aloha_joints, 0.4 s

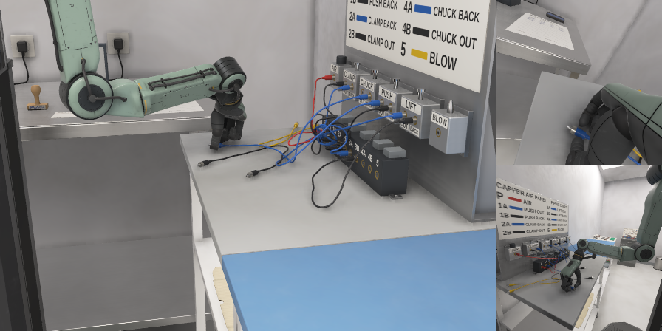R joints -17 -2 100 34 -81 -45, 419 245 -1, -19 7 -98, 41 91 -1, 11, tips 22 35 128, 24 78 130, 8 52 90, -13 48 79. Torso joints 764. Base. Camera 219 -1326 477, 17 93 -32, 98 -18 -1
[-0.301, -0.034, 1.748, 0.592, -1.419, -0.782, 0.09, 0.022, 0.035, 0.128, 0.024, 0.078, 0.130, 0.008, 0.052, 0.090, -0.013, 0.048, 0.079, 0.764, 0.000, 0.000, 0.000]

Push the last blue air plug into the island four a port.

[-0.300, -0.035, 1.736, 0.595, -1.408, -0.787, 0.09, 0.022, 0.036, 0.128, 0.024, 0.077, 0.130, 0.008, 0.052, 0.090, -0.013, 0.048, 0.080, 0.764, 0.000, 0.000, 0.000]
